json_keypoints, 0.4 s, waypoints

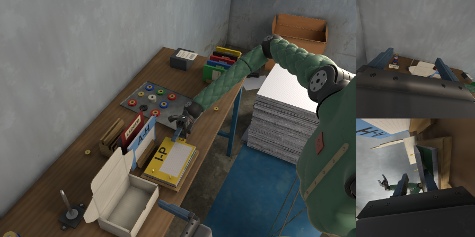R 626 -319 60, 36 93 -13, -5 -12 -99, 40. L 629 321 507, 88 -48 -7, -47 -88 12, 110. Base. Camera 543 626 1116, 5 -72 -69, -100 -6 -1
{"right": {"points": [582.8, -430.5, 75.2, 627.0, -316.0, 89.9, 624.2, -323.0, 30.4]}, "left": {"points": [524.3, 378.3, 515.8, 599.2, 264.1, 514.8, 659.8, 378.0, 499.2]}, "base": [0.0, 0.0, 0.000]}

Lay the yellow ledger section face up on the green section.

{"right": {"points": [557.7, -505.9, 86.0, 600.0, -390.8, 102.3, 601.4, -398.5, 43.0]}, "left": {"points": [523.6, 378.0, 516.3, 598.4, 263.8, 515.4, 659.0, 377.7, 499.6]}}
